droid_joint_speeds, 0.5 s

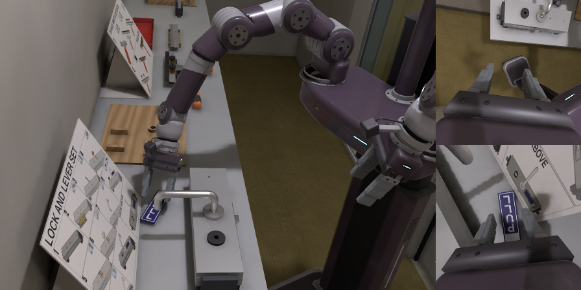R joints 12 58 33 64 75 26 54, 570 -198 50, 35 36 -86, 71 -70 0, 54. L joints 28 -4 18 124 31 43 98, 348 253 346, 22 -29 -93, -53 -84 14, 60. Torso joints 855. Base. Camera 969 685 879, -46 -69 -56, -86 50 8

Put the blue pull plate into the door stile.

[-0.02, 0.16, 0.01, -0.16, 0.09, -0.02, -0.06, 0.42, 0.00, 0.00, 0.00, 0.00, 0.00, 0.00, 0.00, 0.37, 0.000, 0.000, 0.000, 0.000]
